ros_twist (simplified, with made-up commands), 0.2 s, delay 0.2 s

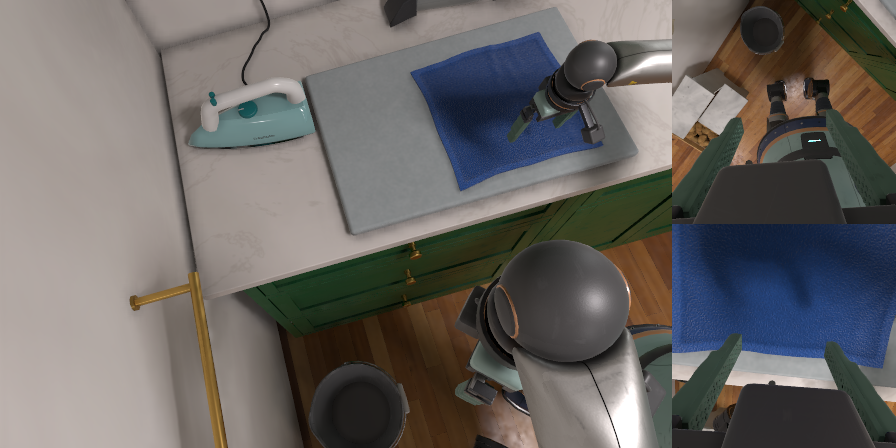R 393 -414 1023, 12 -11 -99, -68 -73 0, 80. L 341 70 1350, 0 0 -100, 0 -100 0, 80. Camera 396 175 1870, 25 -27 -93, -86 -50 -9

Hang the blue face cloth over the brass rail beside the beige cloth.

right_twist: {linear: {x: 0.000, y: 0.000, z: 0.000}, angular: {x: 0.00, y: 0.00, z: 0.00}}
right_gripper: {position: 0.080}
left_twist: {linear: {x: 0.000, y: 0.000, z: 0.000}, angular: {x: 0.00, y: 0.00, z: 0.00}}
left_gripper: {position: 0.080}
